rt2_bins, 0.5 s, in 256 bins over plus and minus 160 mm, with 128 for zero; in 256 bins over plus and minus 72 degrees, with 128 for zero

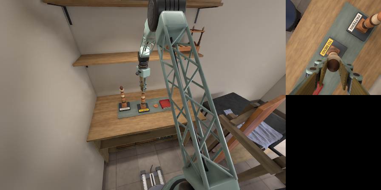R 908 -2 324, 0 0 -100, 92 39 0, 33. Base. Camera 63 191 934, 76 -17 -63, -22 -98 0

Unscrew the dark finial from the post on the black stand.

0 128 128 128 128 128 203 220 128 128 128
